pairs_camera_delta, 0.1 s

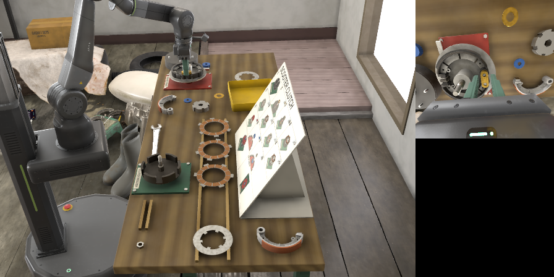R -90 -284 1899, 4 82 57, -2 57 -82, 27. Base. Camera 929, -4 -82 -57

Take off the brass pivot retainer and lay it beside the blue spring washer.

position x=+0 y=+0 z=+0 rotation rx=+0.1 ry=+0.0 rz=-0.1 grip=-27 | base forward=+0 left=+0 turn_left=+0.0
